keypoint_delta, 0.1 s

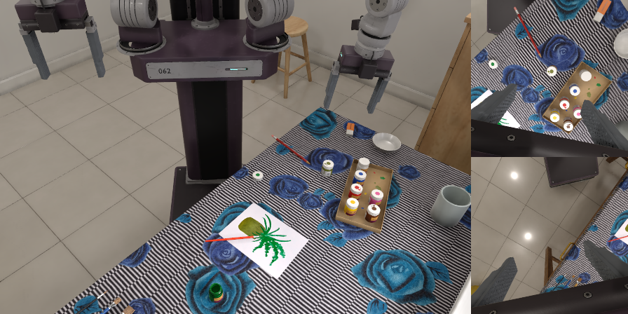R -338 404 695, 1 100 -3, 100 0 6, 103. L 281 552 780, -10 100 0, 99 10 -7, 99. Camera 803, 0 68 73, 100 0 0

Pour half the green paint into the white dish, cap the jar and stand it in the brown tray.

R530517479509500480496499488 L477489486438509471468471518
